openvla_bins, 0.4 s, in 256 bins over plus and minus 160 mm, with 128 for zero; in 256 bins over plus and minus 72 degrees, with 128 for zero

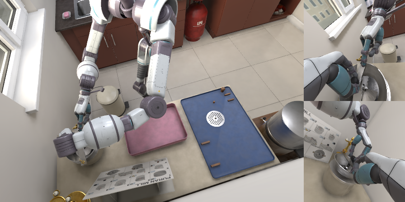R -418 127 1079, -3 81 58, -30 55 -78, 0, tips 45 96 117, 40 136 150, 8 50 80. L -428 232 973, 9 52 85, 78 50 -38, 19, tips 20 -38 153, 30 -78 155, 6 -75 154. Base. Camera 1113, -9 -50 -86

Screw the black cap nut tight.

128 128 128 128 128 128 0 128 128 128 128 128 128 128 128 128 129 129 127 135 163 188 9 129 127 128 128 128 128 128 128 128 128 128 128
